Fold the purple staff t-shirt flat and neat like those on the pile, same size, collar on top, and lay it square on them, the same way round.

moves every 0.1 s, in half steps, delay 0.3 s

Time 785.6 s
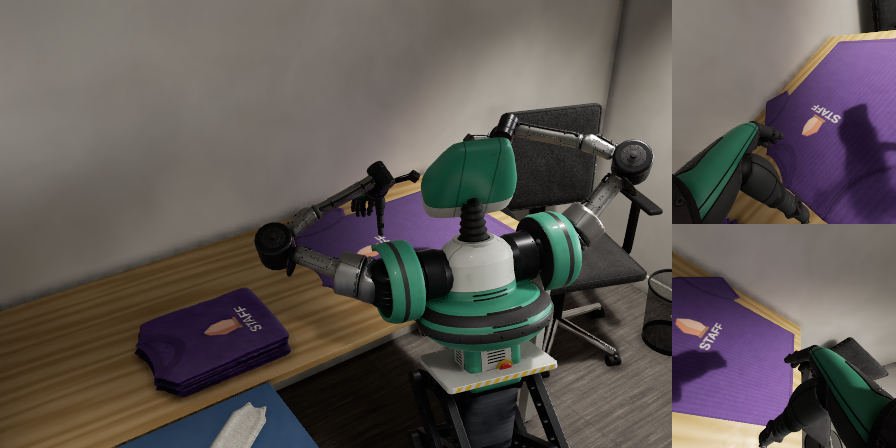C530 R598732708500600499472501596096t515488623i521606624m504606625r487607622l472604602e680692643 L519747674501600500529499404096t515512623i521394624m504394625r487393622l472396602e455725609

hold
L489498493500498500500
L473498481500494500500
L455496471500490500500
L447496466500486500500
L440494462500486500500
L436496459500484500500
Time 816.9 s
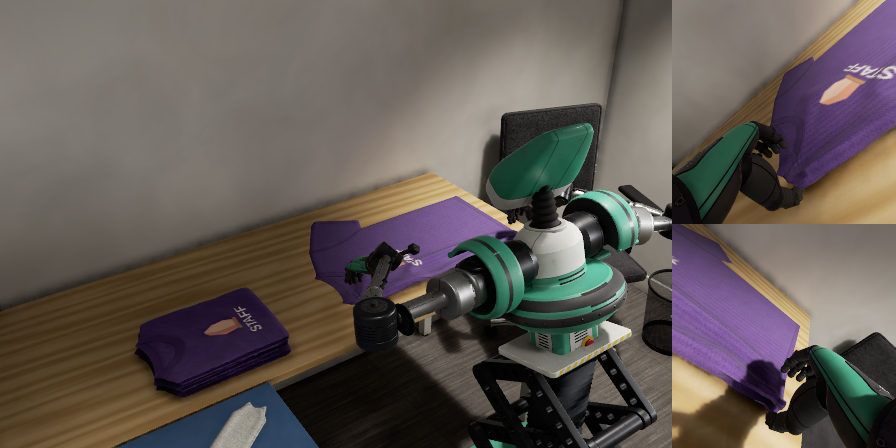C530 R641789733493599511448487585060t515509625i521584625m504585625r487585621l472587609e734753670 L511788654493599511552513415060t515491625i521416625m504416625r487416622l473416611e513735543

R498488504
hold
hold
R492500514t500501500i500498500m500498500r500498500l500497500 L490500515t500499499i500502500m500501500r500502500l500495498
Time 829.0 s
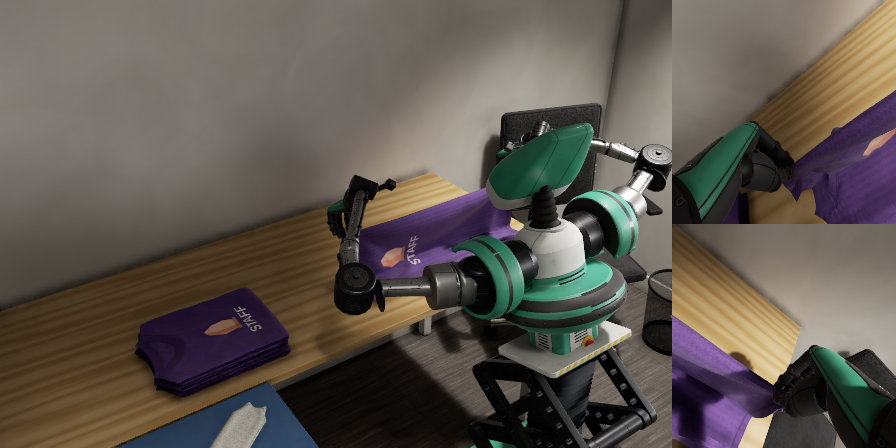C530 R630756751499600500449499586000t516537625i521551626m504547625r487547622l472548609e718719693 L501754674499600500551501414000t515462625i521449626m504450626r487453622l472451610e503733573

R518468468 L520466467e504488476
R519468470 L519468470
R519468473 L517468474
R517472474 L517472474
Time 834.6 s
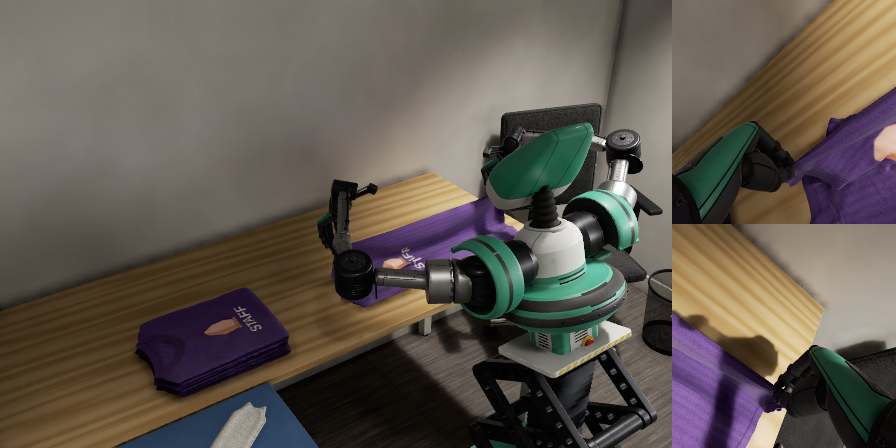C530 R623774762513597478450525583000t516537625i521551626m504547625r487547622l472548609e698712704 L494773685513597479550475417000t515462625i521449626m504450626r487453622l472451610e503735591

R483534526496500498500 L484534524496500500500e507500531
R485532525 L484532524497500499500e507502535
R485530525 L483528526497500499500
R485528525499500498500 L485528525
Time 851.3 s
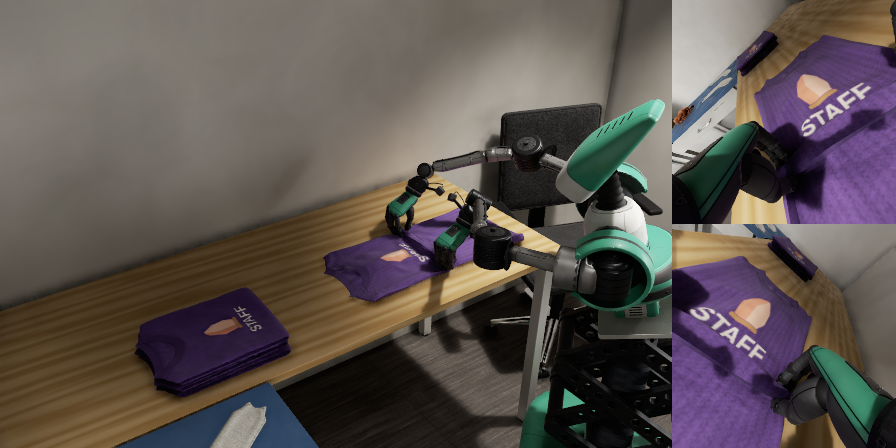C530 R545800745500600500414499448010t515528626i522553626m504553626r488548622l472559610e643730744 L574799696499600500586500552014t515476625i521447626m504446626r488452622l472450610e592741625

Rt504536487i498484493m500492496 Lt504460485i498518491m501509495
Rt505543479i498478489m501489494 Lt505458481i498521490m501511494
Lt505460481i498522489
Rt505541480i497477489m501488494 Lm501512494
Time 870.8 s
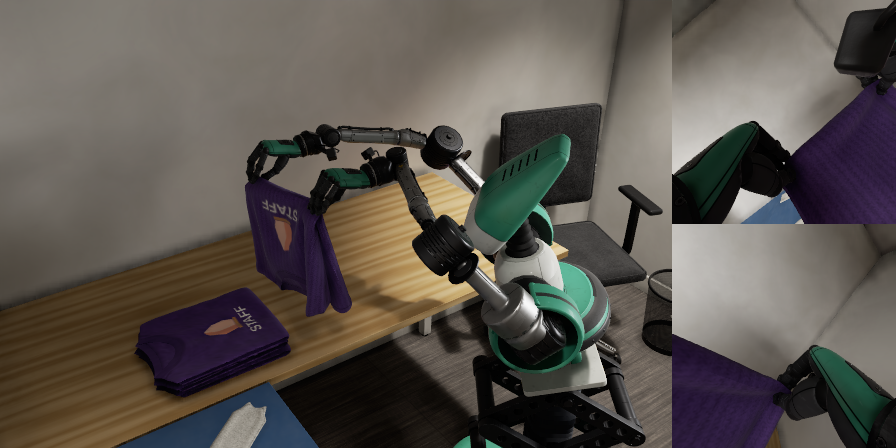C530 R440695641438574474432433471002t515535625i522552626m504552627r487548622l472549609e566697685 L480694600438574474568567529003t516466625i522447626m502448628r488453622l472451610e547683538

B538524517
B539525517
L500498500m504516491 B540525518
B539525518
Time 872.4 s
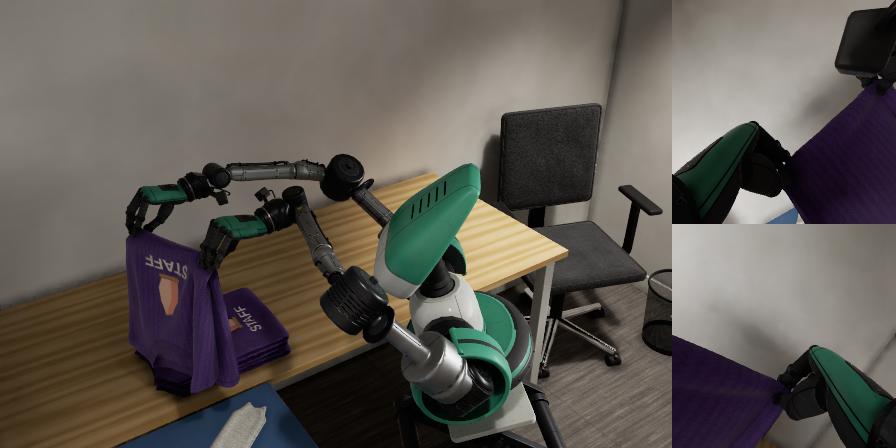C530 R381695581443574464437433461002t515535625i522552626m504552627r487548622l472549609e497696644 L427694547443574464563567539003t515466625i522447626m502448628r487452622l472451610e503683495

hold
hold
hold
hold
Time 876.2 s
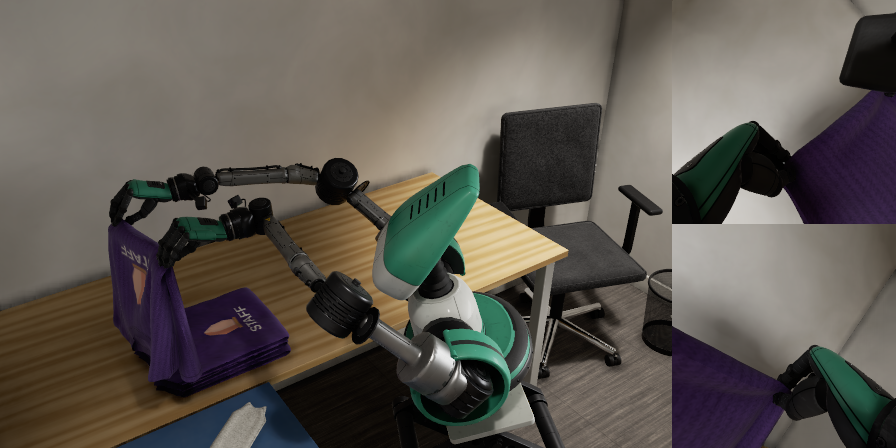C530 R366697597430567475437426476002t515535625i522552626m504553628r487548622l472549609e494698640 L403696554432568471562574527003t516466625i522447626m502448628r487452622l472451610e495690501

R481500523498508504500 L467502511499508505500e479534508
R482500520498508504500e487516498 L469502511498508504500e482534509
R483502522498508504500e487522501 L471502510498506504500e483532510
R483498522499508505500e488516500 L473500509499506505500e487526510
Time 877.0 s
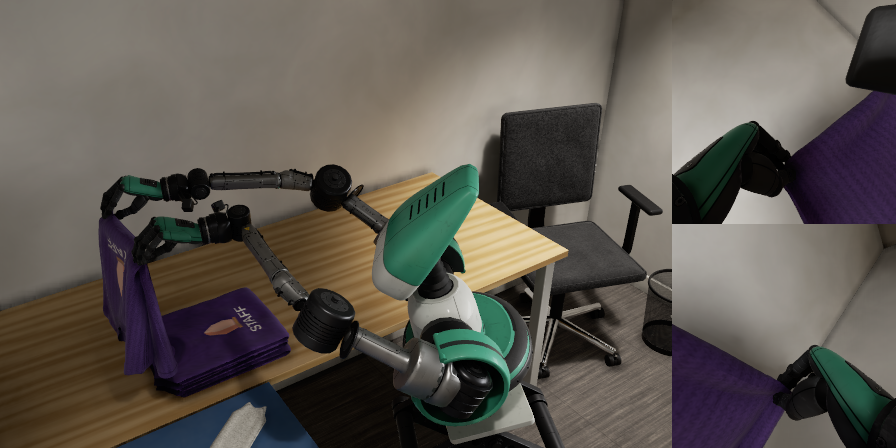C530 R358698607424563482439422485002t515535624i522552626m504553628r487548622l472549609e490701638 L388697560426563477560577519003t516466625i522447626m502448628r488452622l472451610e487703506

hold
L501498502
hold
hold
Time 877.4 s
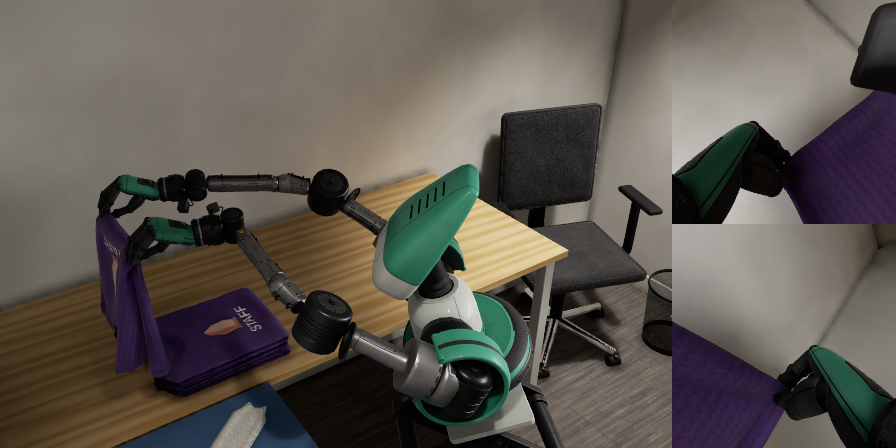C530 R355698610423561484440421487002t515535624i522552626m504553628r487548622l472549609e488704638 L385697561424562479560578517003t516466625i522447626m502448628r488452622l472451610e487705508

hold
hold
hold
hold
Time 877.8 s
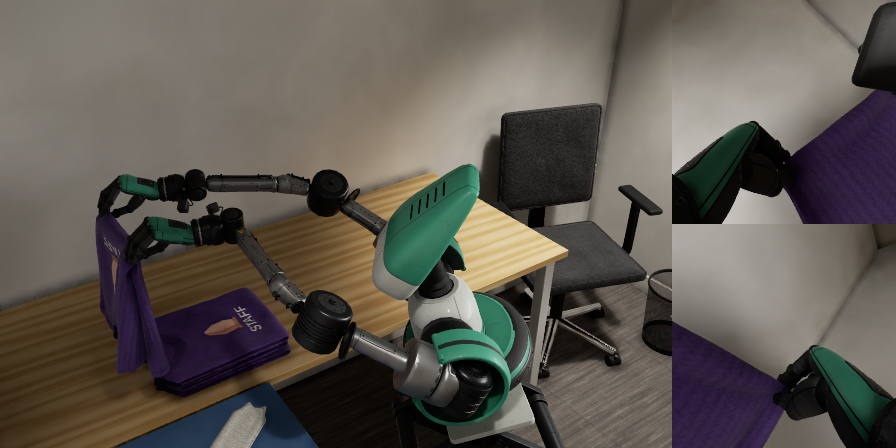C530 R355698610423561484440421487002t515535624i522552626m504553628r487548622l472549609e488704638 L384697561424562479559579517003t516466625i522447626m502448628r488452622l472451610e487705508

L503498501
hold
hold
hold
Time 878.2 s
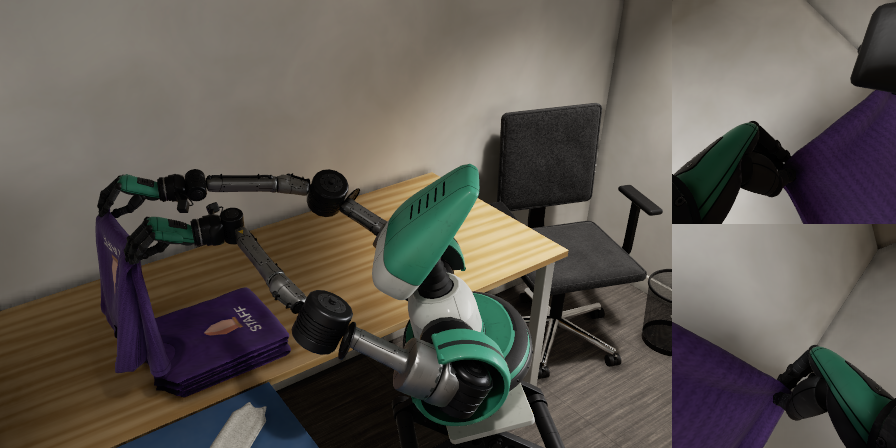C530 R355698610423561484440421487002t515535624i522552626m504553628r487548622l472549609e488704638 L384697561424562479559579517003t516466625i522447626m502448628r488452622l472451610e487705508

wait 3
R503508501 L502508499
R503518501499500498500 L503518501
R504526502501498497500 L503526501499500498500
R504528502501498497500 L503528501
R505532504501498497500 L505530501501500497500
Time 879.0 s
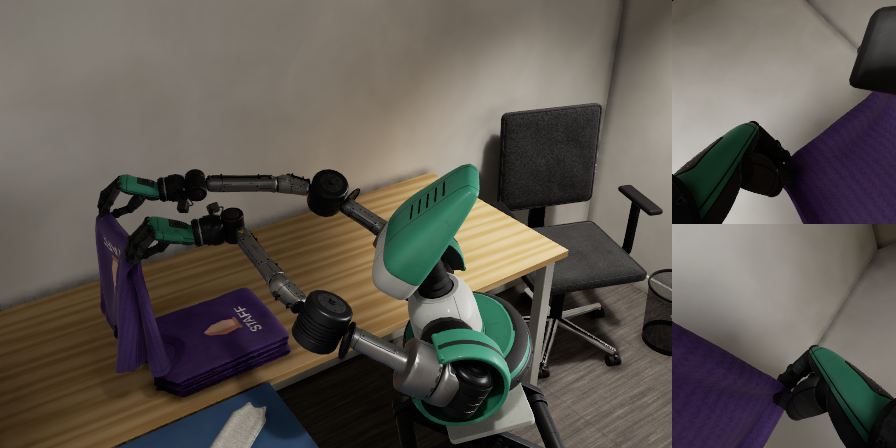C530 R355699610423561484440421487002t515535624i522552626m504553628r487548622l472549609e488704638 L385697561424562479559579517003t516466625i522447626m502448628r488452622l472451610e487705508

R508530505501498497500 L509530504e488524491
R510532505501496497500 L510530505501500497500
R511532507501496497500 L511532507501500497500
R515530510500496496500 L514530508502500496500
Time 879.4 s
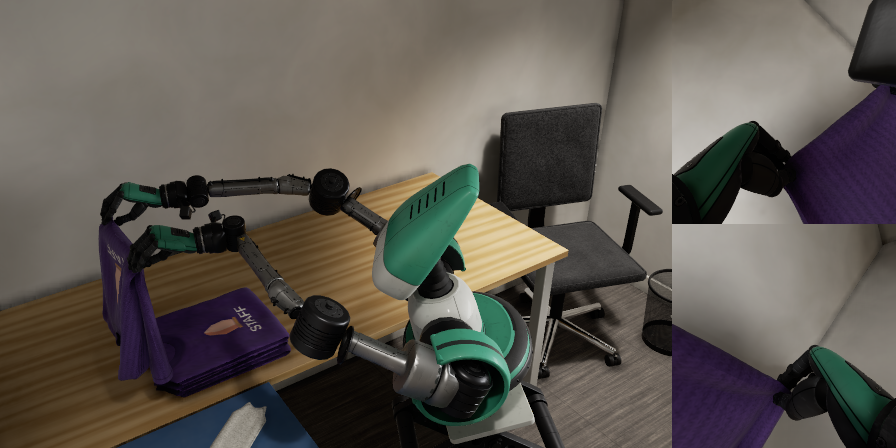C530 R356705610424563483439422487002t515535624i522552626m504553628r487548622l472549609e489704640 L385703561425563479560578517003t516466625i522447626m502448628r488452622l472451610e485707506

R521530511 L521532511501502495500
R525530515501496495500 L524530513501502495500
R531528516501496495500 L529528518501502495500
R531532521501496495500 L531530521501502495500
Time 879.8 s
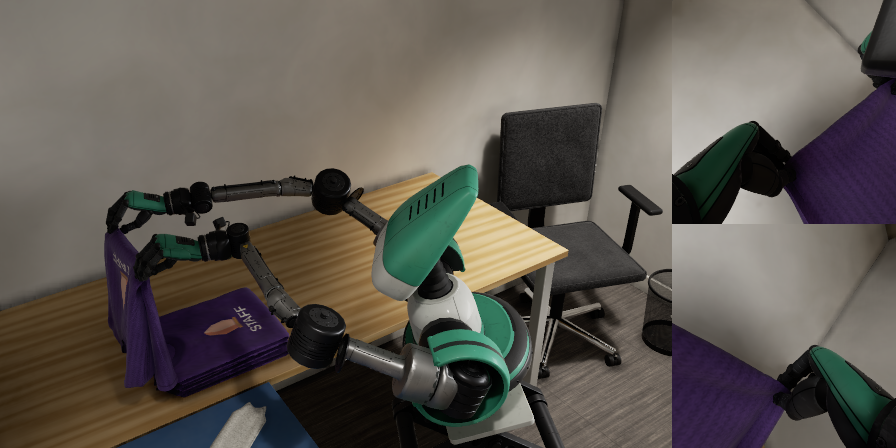C530 R358711611426565482437424485002t515535624i522552626m504553628r487548622l472549609e490706644 L387710563426565480562576517003t516466625i522447626m502448628r488453622l472451610e484711505

R532530518501496495500 L531532521501502495500
R532532518501496495500 L532532518501502495500
R532532518501496495500 L531532516501502495500e498500497
R530534519501496495500 L531532516501502495500
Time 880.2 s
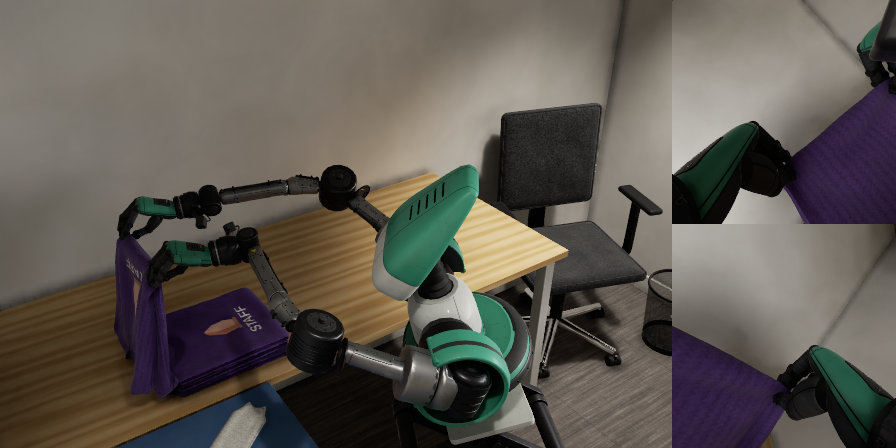C530 R363718615429567481435426482002t515535624i522552626m504553628r487548622l472549609e495707650 L393716566429568481565574517003t516466625i522447626m502448628r488453622l472451610e483713504

R531534516501496495500 L529532518501502495500
R531536516501498495500 L530534519501502495500
R529534518501498495500 L530534519501502495500
R529534518503496493500 L532534518501502495500
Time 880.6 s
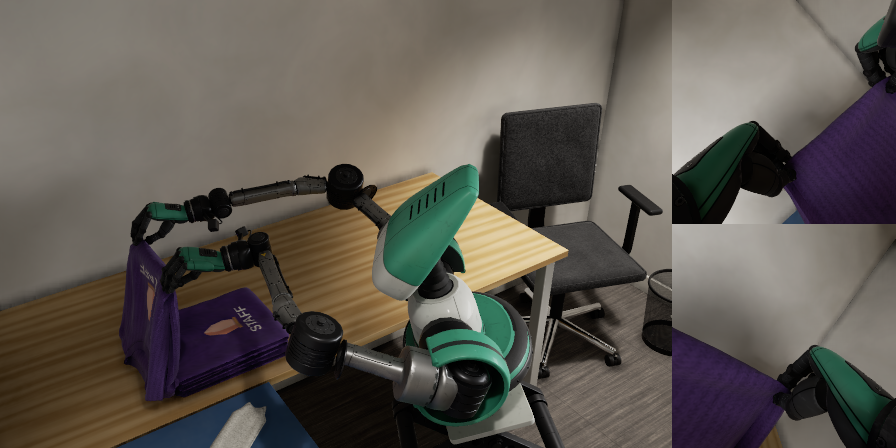C530 R369724619432570480433429480002t515535624i522552626m504553628r487548622l472549609e499710657 L399723570431570483568571517003t516466625i522447626m502448628r488453622l472451610e483714503

R530534519503496493500 L530534519501502495500
R529534518501496495500 L529532518500504493500
R531532516501496495500 L529532518502504492500
R528532516501496495500 L528530516
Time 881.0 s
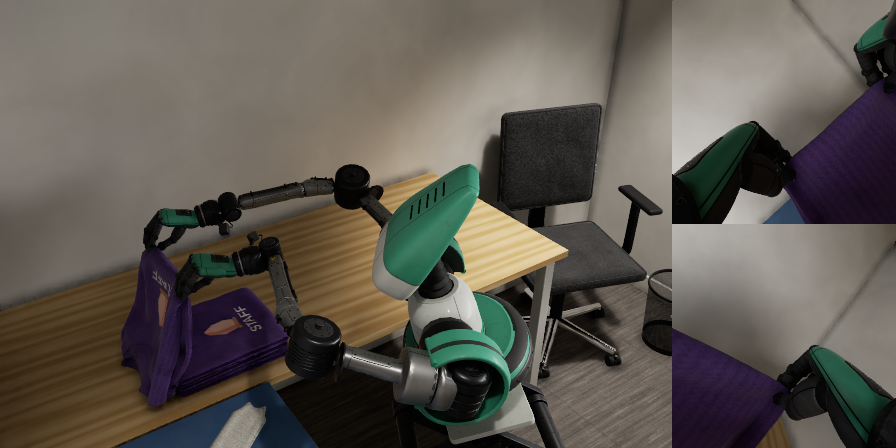C530 R375732622435573479431432478002t515535625i522552626m504553628r487548622l472549609e504713662 L405730573433573485571569517003t516466625i522448626m502448628r488453622l472451610e482716503

R528530516501498495500 L528532516501502495500e500504507
R526530517501498495500 L526530517501502495500
R526528517501498495500 L525528515501502495500
R524528513501496495500 L525528515501502495500
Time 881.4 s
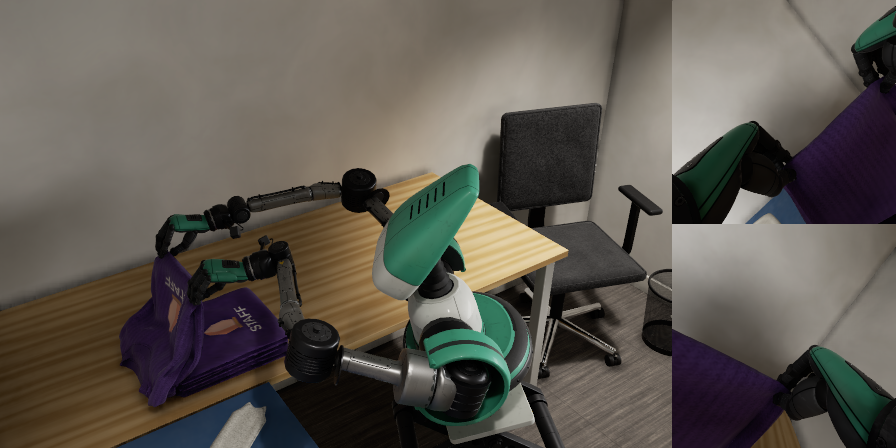C530 R381739626438576479429434475002t515535625i522552626m504553628r487548622l472549609e508718667 L411737577436576487574565516003t516466625i522448626m502448628r488453622l472451610e481719504

R524526513 L524526513501502495500
R522526513502498496500 L523524514501502495500
R522524513502498496500 L522524513
R521522511501498495500 L522522513501502497500
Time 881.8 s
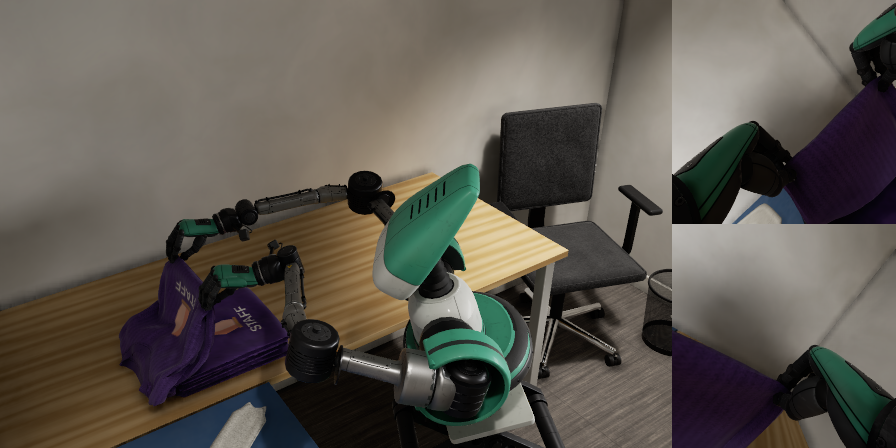C530 R387745629441578478427437473002t515535625i522552626m504552628r487548622l472549609e513722670 L416744580439578488577563515003t517466625i522448626m502448628r488453622l472451610e481721505

R519518512 L518520510501502497500
R515516510501498497500 L515516510500502496500
R514516508502498496500 L514514508501502497500
R509510504 L510508505
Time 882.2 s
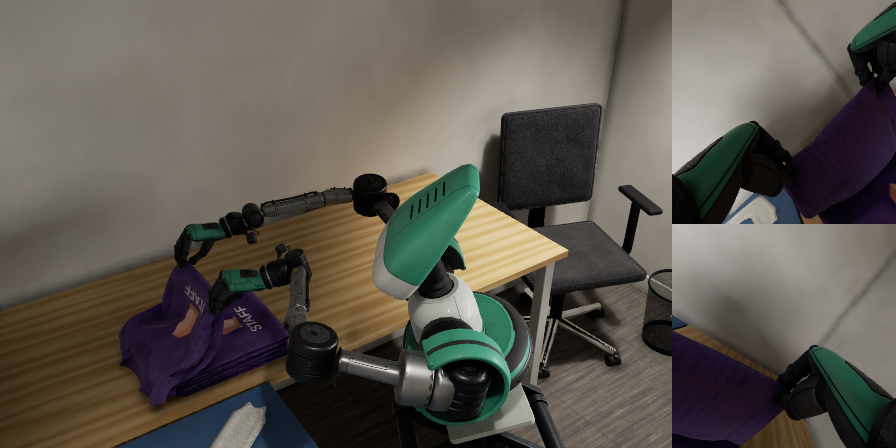C530 R391750632444580478426440472002t515535625i522552626m504552628r487548622l472549609e516725673 L420749583441580489578560514003t517466625i522448626m502449628r488453622l472451610e481723507

hold
hold
hold
hold
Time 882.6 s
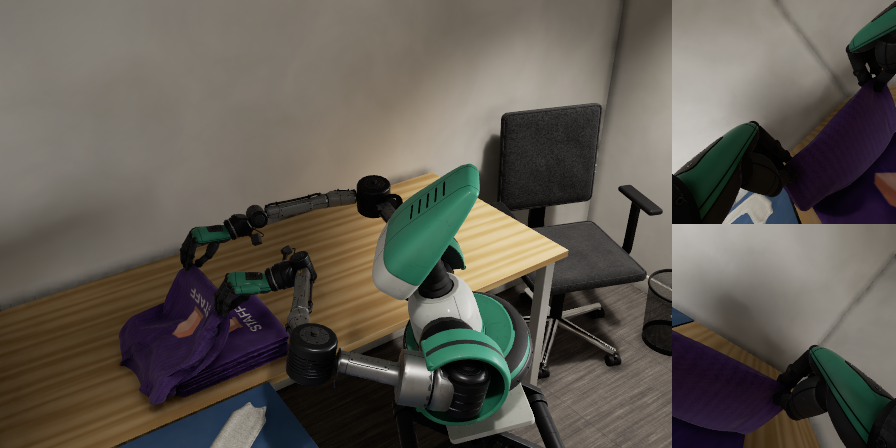C530 R394753633445581479425441470002t515535625i522552626m504552628r487548622l472549609e519727674 L423752585442581490580559514003t517466625i522448626m502449628r488453622l472451610e481724507

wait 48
R505506504 L507506503
R510512505 L510514505499502498500
R515518510 L515520510
R516520511 L515520510502504499500e500502507
R516524511 L519522512502504499500e500506507
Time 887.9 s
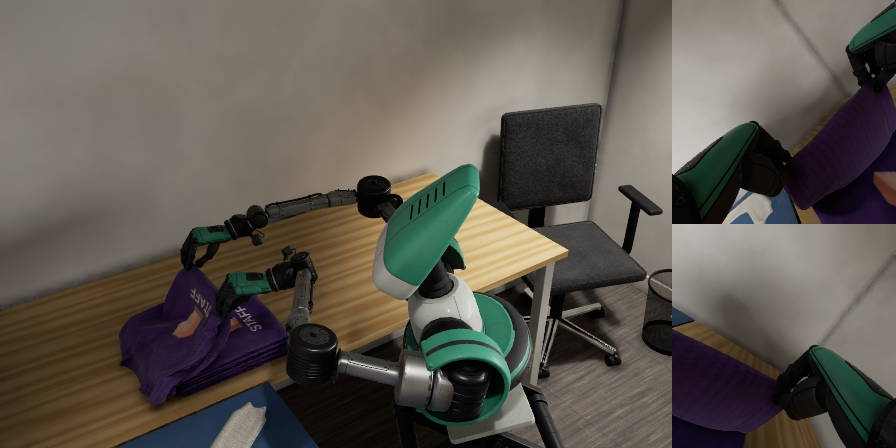C530 R394754634446581479425442470002t515535625i522552626m504552628r487548622l472549609e519727674 L424753585442581490580559514003t517466625i522448626m502449628r488453622l472451610e481725508

R519526512501500497500 L519524512e499520505
R522526513 L523526514501502497500e498536508
R523528514 L523528514501504497500e498532508
R524528516501500497500 L524528516
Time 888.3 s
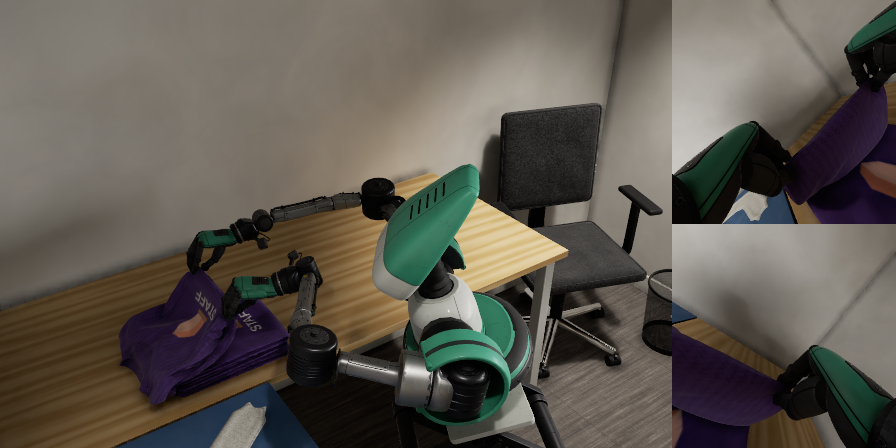C530 R397758636445581479425441470002t515535625i522552626m504552628r487548622l472549609e522729675 L427757587442581492580558512003t517466625i521448626m502449628r488453622l472451610e481726508

R525528515 L525528515499504498500
R526526517501500497500 L526526517501504497500e502526511
R527528519501500497500 L527528519501504497500e502538511
R527528519 L529528518501504497500e503534512
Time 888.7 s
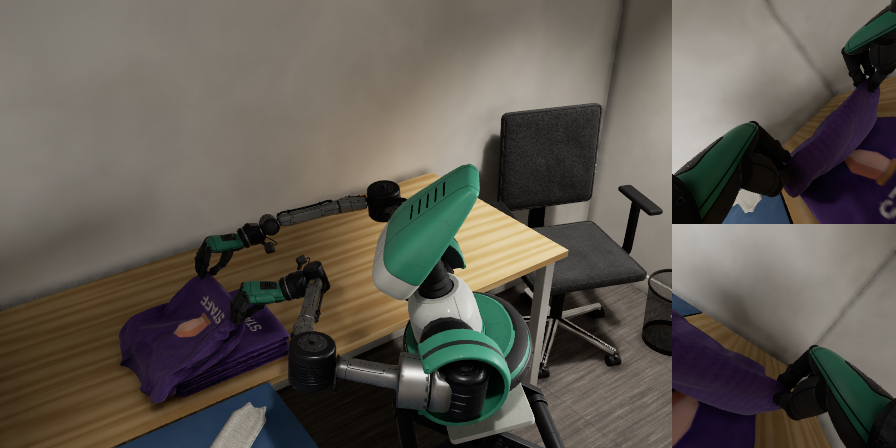C530 R402764639447582479423443470002t515535625i522552626m504552628r487548622l472549609e526732677 L431763590443582493581557510003t517466625i521448626m502449627r488453622l472451610e480732510

R527528519501500497500 L529528518501504497500
R527524519501500497500 L529524518501504497500
R529524518502500496500 L530526519501504497500e505526516
R529524518 L530524519501504497500e507536515
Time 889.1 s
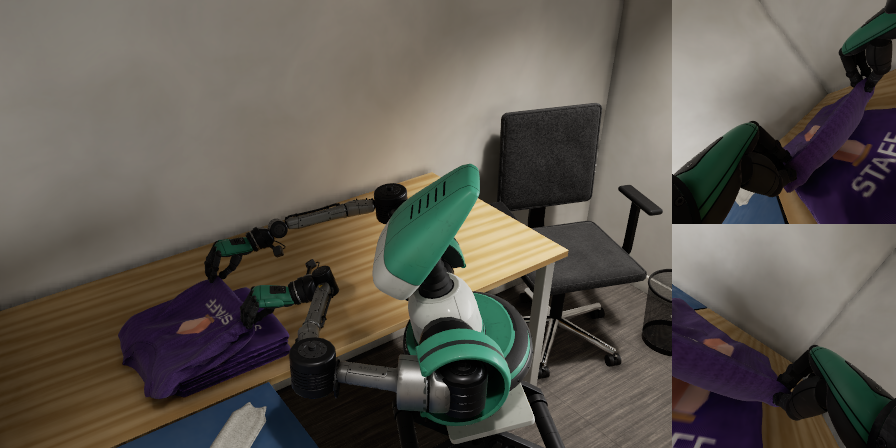C530 R407770643448583480423444470002t515535625i522552626m504552628r487548622l472549609e531735678 L437769594445583495583556508003t517466625i521448626m502449627r488453622l472451610e481738513

R529524518501500497500 L530522519501504497500e507534515
R529522518501500497500 L529520518500504496500t503460480
R527520519502500496500 L529520518
R526516517502498496500 L526518517501504497500e507522515
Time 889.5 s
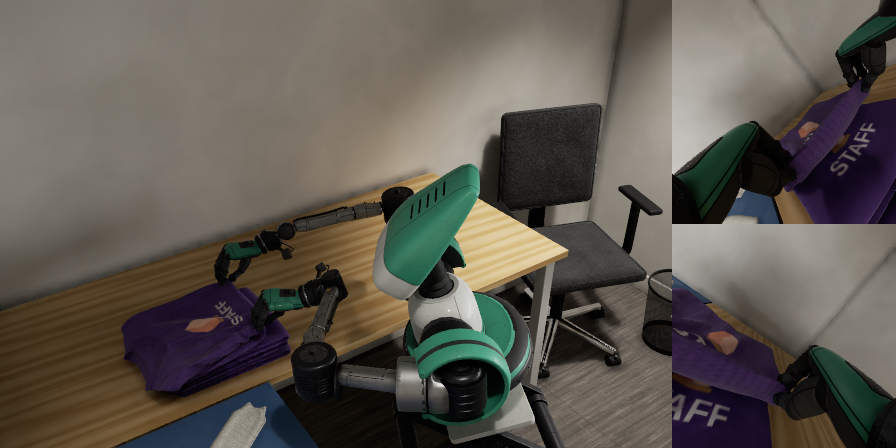C530 R413775646449584481422446469002t515535625i522552626m504552627r487548622l472549609e537738679 L443774598446584497584554506003t517466625i521448626m502449627r488453622l472451610e482743515

R526516517 L526518517501504497500e510532513
R525516515500500496500 L524516513500504496500e509528511
R523512514 L523512514
R520512514501500497500 L522510513501502497500
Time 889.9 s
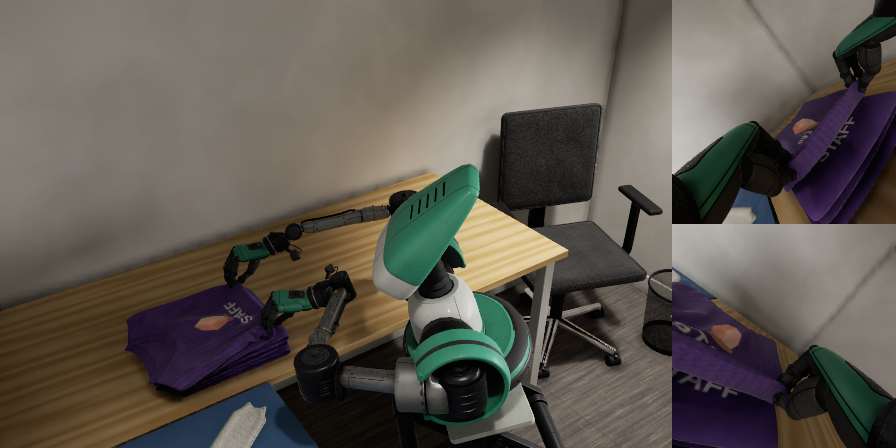C530 R419779650451585481421448468002t515535625i522552626m504552627r487548622l472549609e542742679 L448778601448585498585552504003t517466625i521448626m502449627r488453622l472451610e483747518

R516510511 L518508510
R509506507501500497500 L510506505
hold
hold
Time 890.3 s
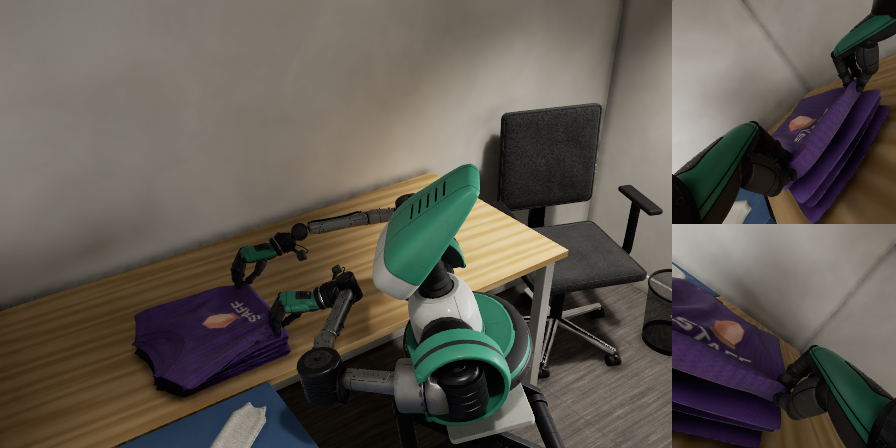C530 R423782653453586481420449468002t515535625i522552626m504552627r487547622l472549609e547744679 L453781604450586499586550503003t517466625i521448626m502449627r488453622l472451610e485751521

hold
hold
hold
hold
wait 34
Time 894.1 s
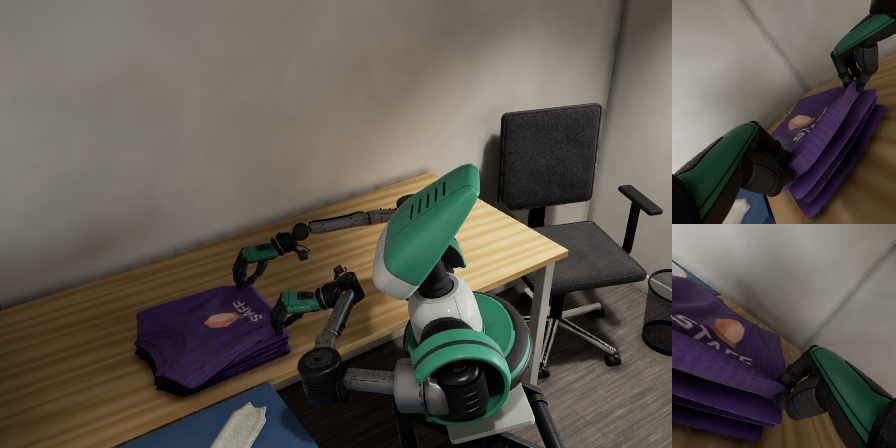C530 R424783653454587481419450468002t515535625i522552626m504552627r487547621l472549609e547744679 L453781604450586499586550503003t517466625i521448626m502449627r488453622l472451610e485751521

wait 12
R503500501 L501500502t503461480m503514492
Rt503527488i498487494m500495495r499509502l498507502 L504500502501500497500t501472488i498514494m502504496r499491502l498492502
R504500502502500499500t501498499i499513501m499518500r499521503l497525504 Lt498501499i500485502m500479501r498475503l498480503
Rt500473500i500530500m499530500r499537501l500537501 Lt497525500i500470500m499463500r498465501l499466500
R503500501t500465500i499530499m500532498r500533499l502531498 L503500501499500498500t497533500i501470499m501469499r500468498l502471498
R503500501501500497500i498522498r501520497l503517496e502508499 L503500501t498531499m501484497r502481497l502480497
Rt500488499i499513498r501509498l502508497 L501500502t500513499i500488498m501493498r502491498l502491498
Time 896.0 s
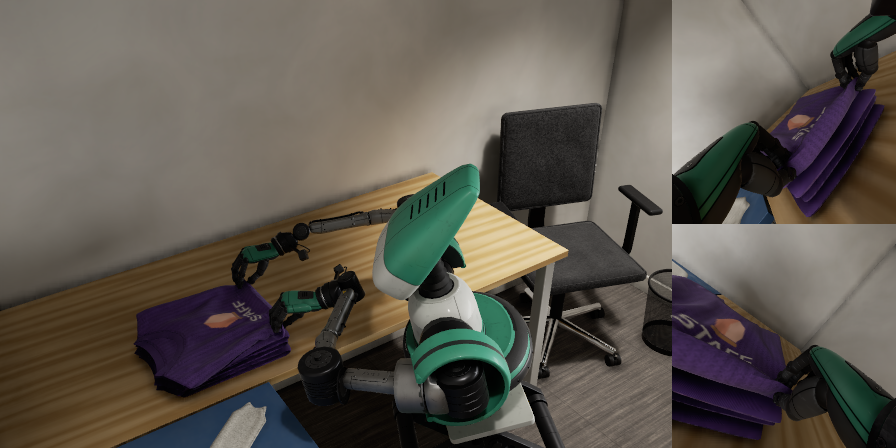C530 R424783653454587482419451468010t515535624i523559627m504562627r486561624l468565613e548744679 L454781605451587499587549503011t517465624i520440628m503437628r486437625l470437612e485752522

Rt500498500 L501500502501500497500t500502500i500495499r501496499l501495499
R503500501t500501500i500503500m500501500l501501500 Ll501497499
R503500501502500499500l501499501 L503500501
R503500501501500497500t500501500l500499500 L503500501
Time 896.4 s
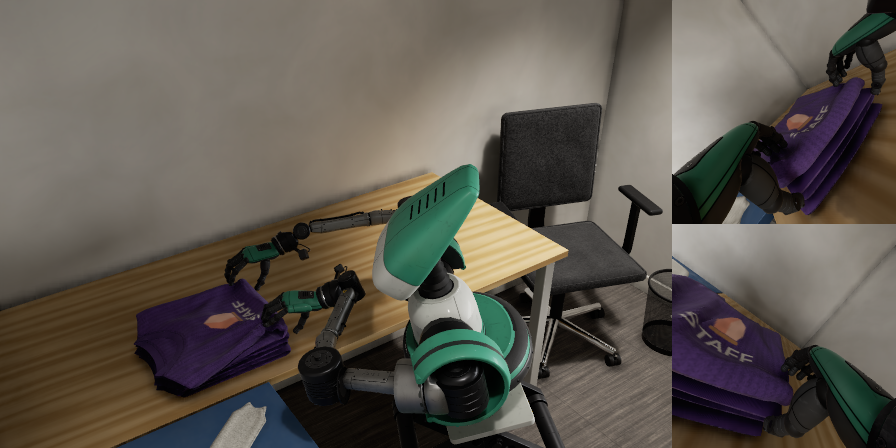C530 R425783654455588482419452468071t515503624i521588625m504589625r487589622l472590609e548746679 L454782605451587498587549503070t515498624i521412626m504412626r488411622l472411609e485752522

R503500501l500501500 L503500501499500498500
L503500501
R503500501502500499500 L503500501501500497500
R503498501 L504500502
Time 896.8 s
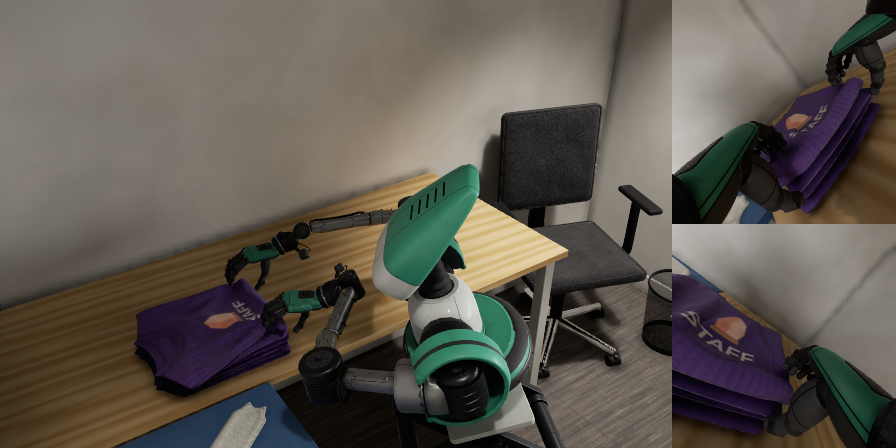C530 R425783654456588483418453468070t515504624i521589625m504589625r487590622l473590609e548745679 L455782605452588499588548503070t515496625i521411625m504410626r487410621l473409608e485752522

hold
R501500502499500498500
R504500502501500497500 L503500501499500498500
R507496503 L507496503500500496500
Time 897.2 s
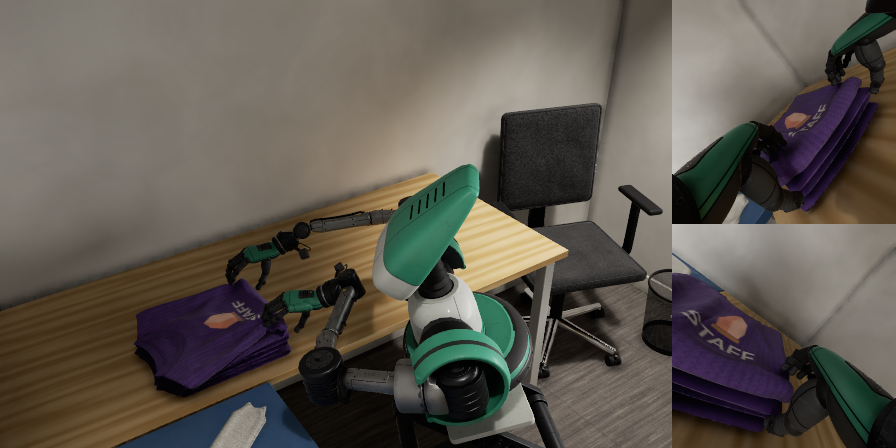C530 R426783654457589483418454467070t515504624i521589625m504589625r487590622l472592608e549745679 L455782606454589499589546503070t515496625i521411625m504410626r487410621l473408608e485752522

R510488505502500496500 L511488507501502495500
R514480508503504493500 L515480510500502493500
R517470509504508491500 L516472511499504491500e500484507
R517462509503510489500 L515460510500506488500e495468503
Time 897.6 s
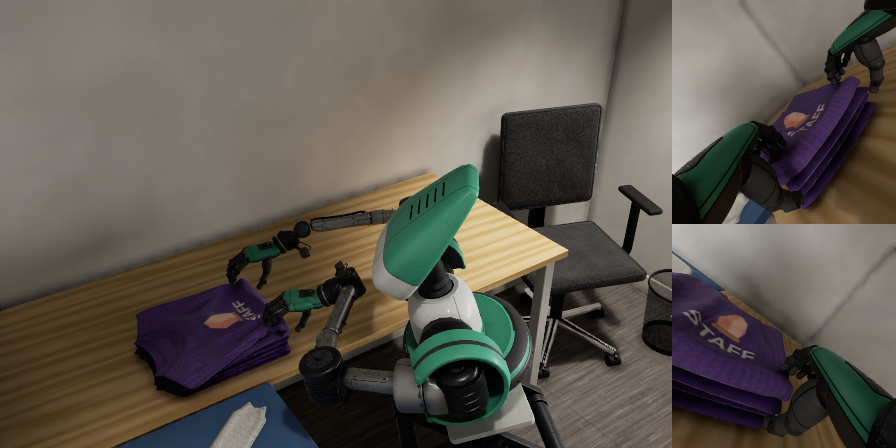C530 R427783655458589484417455467070t515504624i521589625m504589625r487590622l472592608e549746679 L456781606456590499590544503070t515496625i521411625m504410626r487410621l473408608e486752523

R514452508503512486500 L512452509500510488500e492454498
R509442504505514485500e493498500 L508442505501510486500e490440495
R505438501506514487500 L504440502499508487500e490434492
R503458501502510492500 L502458499499506491500e494454494
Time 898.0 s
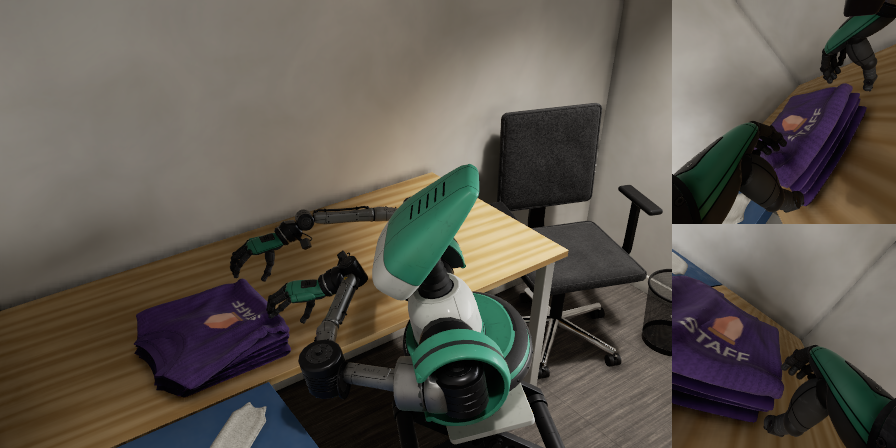C530 R430777657463592488413461471070t515504624i521589625m504589625r487590622l472592608e551746679 L460775608462592500592538499070t515496625i521411625m504410626r487410621l473408608e486749524

L500482500
hold
hold
hold
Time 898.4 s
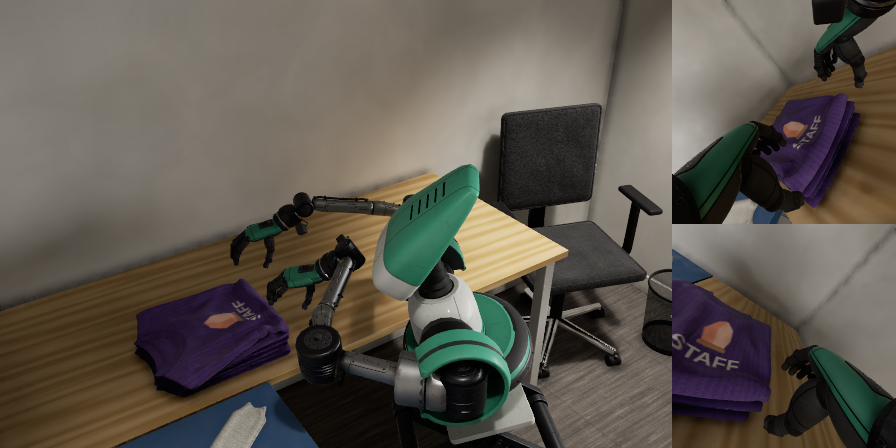C530 R431767657470595493408469478070t515504624i521589625m504589625r487590622l472592608e549745679 L461766609469595502595531494070t515496625i521411625m504410626r487410621l473408608e484738523

hold
hold
L500502500
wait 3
R492492495501500497500 L492492486500502500500e493484481
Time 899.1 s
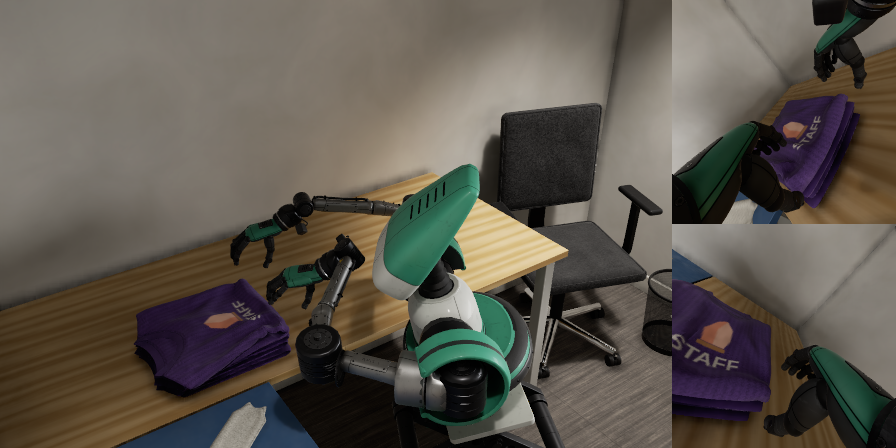C530 R431768658470595492408469478070t515504624i521589625m504589625r487590622l472592608e549745679 L461766609469595502595531494070t515496625i521411625m504410626r487410621l473408608e484738523

R485486490502502496500 L485486474500506500500e487468463
R479480485501502495500 L479480461501510502500e484458446
R478480483503502493500 L477482458501510502500e486458441
R475476482502502492500 L474480453501512502500e489456434
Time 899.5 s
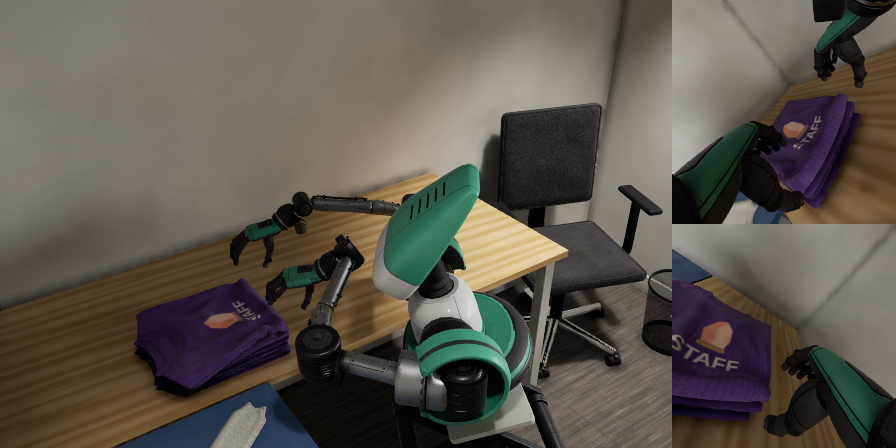C530 R430767657471595493407470478070t515504624i521589625m504589625r487590622l472592608e549744679 L460765608469595502595531493070t515496625i521411625m504410626r487410621l473408608e483737522

R473474481502502492500 L473480451501512502500e492458428
R470470481502502492500 L470480446499514503500e494470424
R469472479502502492500 L469482444500514504500e496488419
R468470477502502492500 L467484441502514503500e499498417
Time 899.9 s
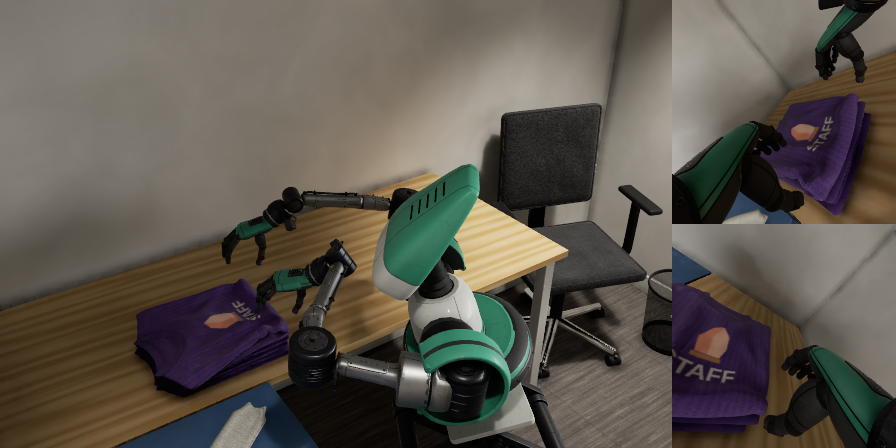C530 R426763654475597494406475479070t515504624i521589625m504589625r487590622l472592608e542740679 L455762599467594506593533486070t515496625i521411625m504410626r487410621l473408608e480729510

R467468476502502492500 L466486439502514503500
R467468476504502491500 L465490437499516503500
R465470477504502491500 L465494437499516503500e510526415
R465470477501502490500 L465496437500516504500e514528419
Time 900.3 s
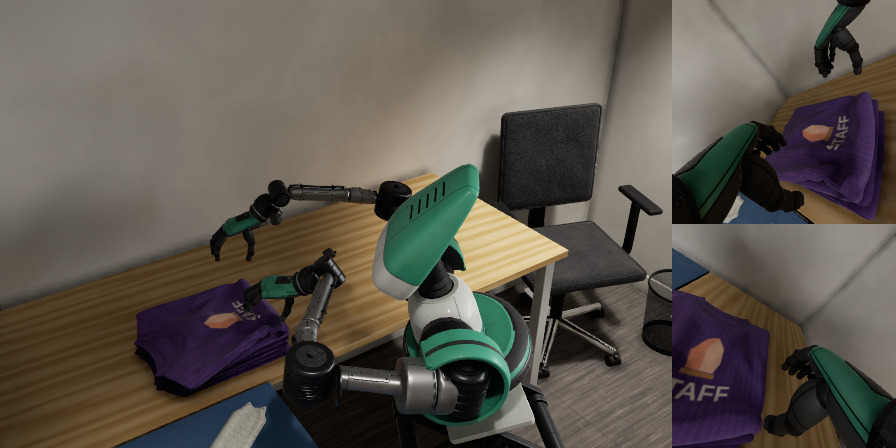C530 R419757650481598496404481480070t515504624i521589625m504589625r487590622l472592608e532733678 L448758588466593510591536478070t515496625i521411625m504410626r487410621l473408608e480725494

R466470478501502490500 L466500439502516503500e520522420
R466468478502502492500 L467500441502514503500
R469470479502502492500 L468506442501514502500
R472472480502502492500 L469508444499514503500
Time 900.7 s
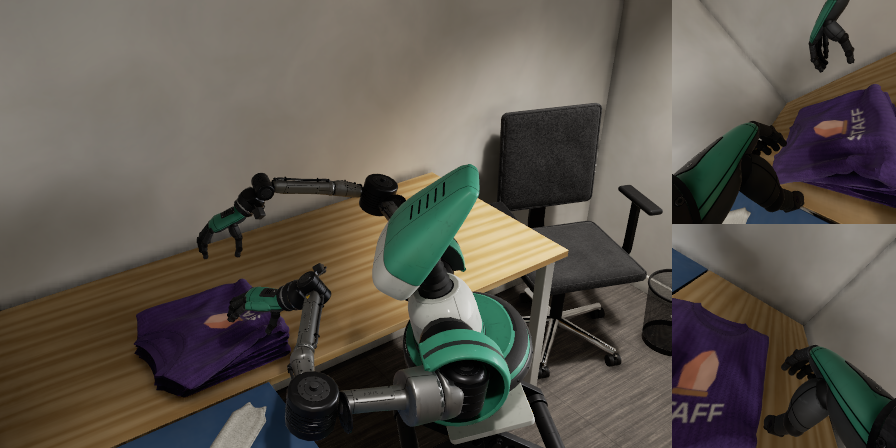C530 R412751645488599497403488481070t515504624i521589625m504589625r487590622l472592608e522726675 L441757576464592514586538467070t515496625i521411625m504410626r488410621l473408608e481729477

R472474480503502493500 L471508448500514504500
R474476483503502493500 L473510451502512503500
R475478485503502493500 L476512456501510502500
R478480487501502495500 L477510462501508502500
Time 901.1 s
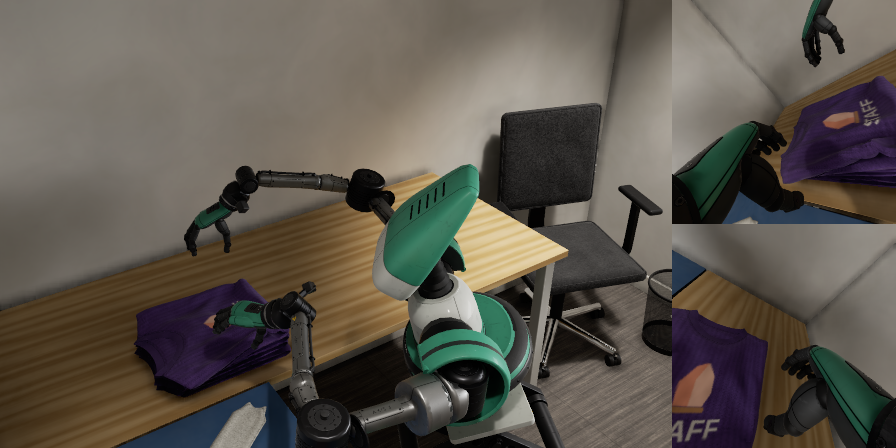C530 R406746641495600498402494482070t515504624i521589625m504589625r487590622l472592608e512719670 L434758565464592518582540459070t515496625i521411625m504410626r488410621l473408608e487732463

R481484488501502495500 L481510469501508502500e520502472
R490490495 L489506481
hold
L502500499
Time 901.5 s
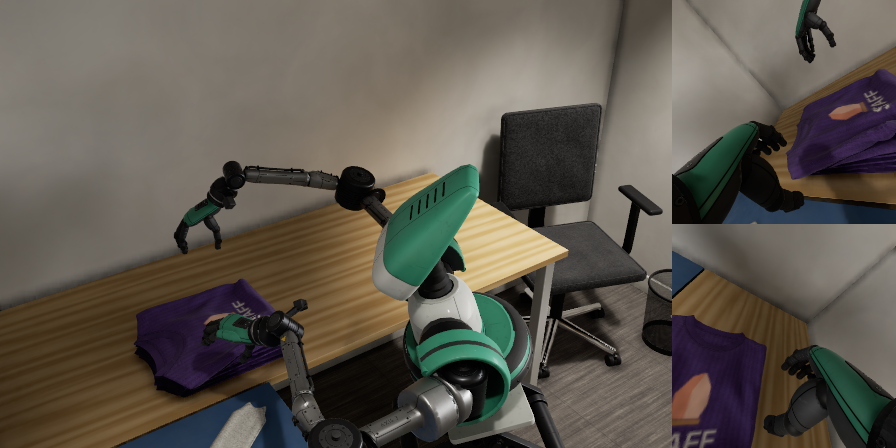C530 R402741638499600500401499483070t515504624i521589625m504589625r487590622l472592608e505715664 L429760556464591522578542454070t515496625i521411625m504410626r488410621l473408608e492735454

hold
hold
L498500497496504498500
L497502495494508494500
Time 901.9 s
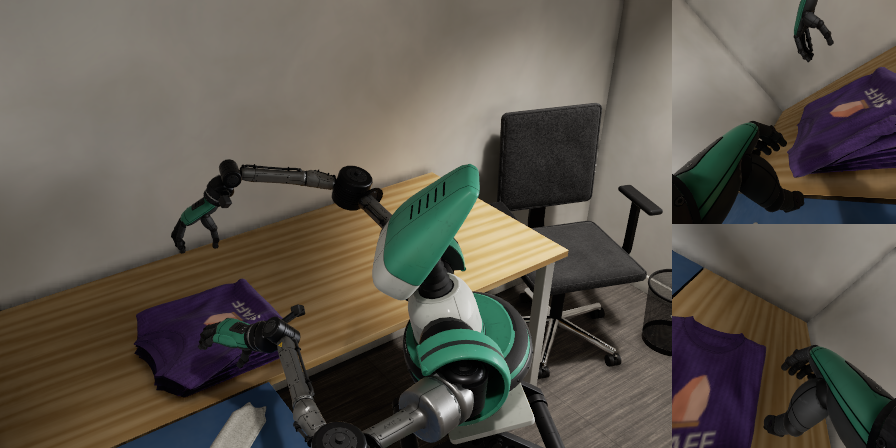C530 R401741638500600500401500484070t515504624i521589625m504589625r487590622l472592608e503713662 L428761555464591522577542453070t515496625i521411625m504410626r488410621l473408608e493734452

L495506491490512492500
L495512491489512490500
L494516490489514490500
L496522489488516488500
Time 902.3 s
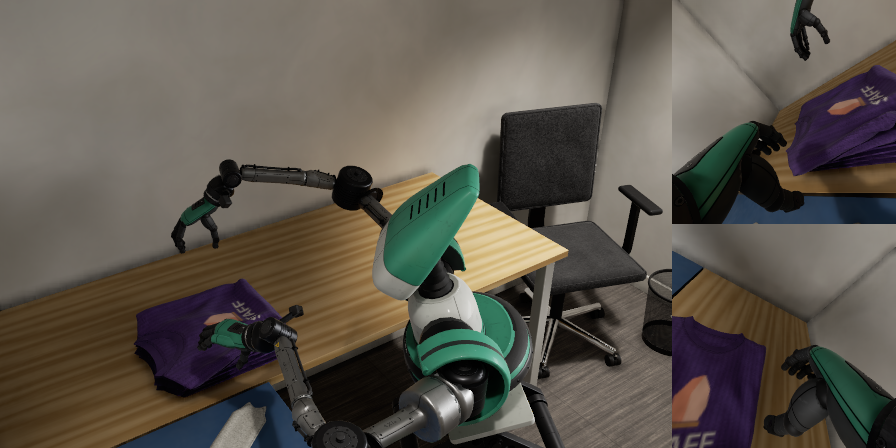C530 R401741638500600500401500484070t515504624i521589625m504589625r487590622l472592608e503713662 L428761554467592521577539449070t515496625i521411625m504410626r488410621l473408608e494734452

L493526485487516487500
L492532486487516487500
L493538488487518487500
L493542488486518485500
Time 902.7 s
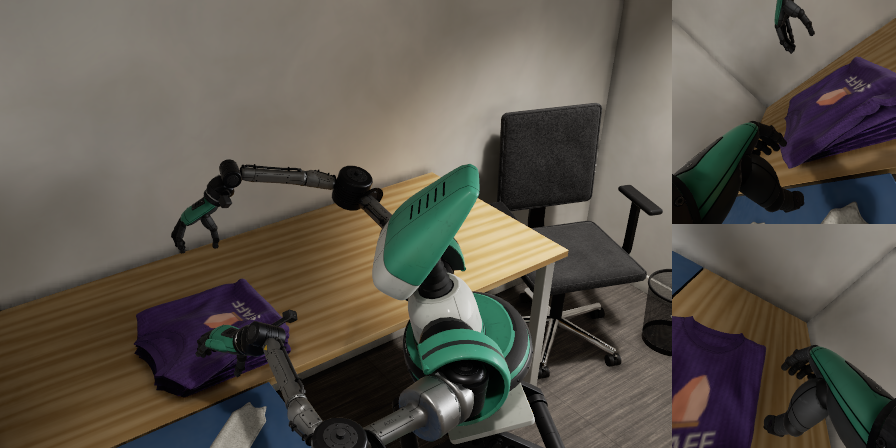C530 R401741638500600500401500484070t515504624i521589625m504589625r487590622l472592608e503713662 L427765552476596517573529439070t515496625i521411625m504410626r488410621l473408608e494732452

L495546487486518485500
L495548487486518488500
L495550487487516489500
L493548488488516488500e488510519
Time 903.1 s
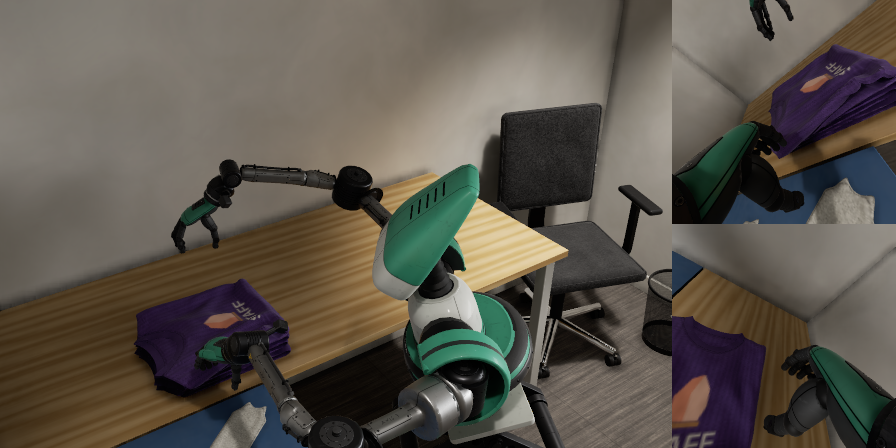C530 R401741638500600500401500484070t515504624i521589625m504589625r487590622l472592608e503713662 L426773549487599510567516428070t515496625i521411625m504410626r488410621l473408608e492733454

L494548490488514488500
L494544490489514490500
R502500499 L498542492490512492500
L496534493493510492500
